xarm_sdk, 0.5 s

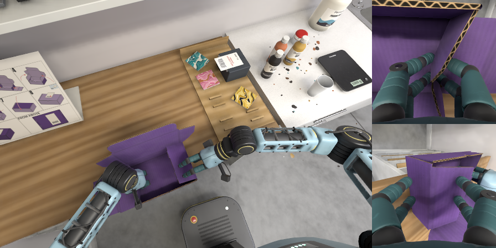R 372 92 974, -3 71 -71, -13 70 70, 67, tips 18 -41 131, 19 42 131, -19 43 131, -19 -41 131. L 382 297 917, 1 1 -100, -11 99 1, 0, tips 19 9 130, 19 -6 130, -19 -6 130, -19 8 130. Base. Camera 276 148 1638, 37 -12 -92, -29 -96 1
right.set_servo_cartesian([372.1, 91.9, 974.2, 135.1, 3.8, -173.5])
right.set_gripper_position(509)
right.move_thumb(18.5, -41.5, 131.2)
right.move_index(18.6, 41.6, 131.1)
right.move_middle(-18.6, 42.6, 131.1)
right.move_ring(-18.6, -41.1, 130.9)
left.set_servo_cartesian([382.3, 296.9, 917.0, 179.5, 0.4, -173.8])
left.set_gripper_position(0)
left.move_thumb(18.7, 8.6, 130.1)
left.move_index(18.6, -6.2, 130.0)
left.move_middle(-18.6, -6.3, 130.1)
left.move_ring(-18.6, 7.9, 130.4)
base.move(0.0, 0.0, 0.0)

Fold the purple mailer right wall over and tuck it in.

right.set_servo_cartesian([372.0, 104.1, 954.6, 157.5, 9.3, -174.0])
right.set_gripper_position(382)
right.move_thumb(18.5, -34.4, 131.4)
right.move_index(18.6, 34.1, 131.1)
right.move_middle(-18.6, 34.9, 131.1)
right.move_ring(-18.6, -34.8, 131.6)
left.set_servo_cartesian([382.9, 297.4, 905.6, 179.9, 0.1, -173.8])
left.move_thumb(19.0, 0.4, 127.0)
left.move_index(18.6, 5.2, 124.9)
left.move_middle(-18.6, 5.2, 125.6)
left.move_ring(-18.6, -4.6, 125.6)
base.move(0.1, -0.1, 0.0)
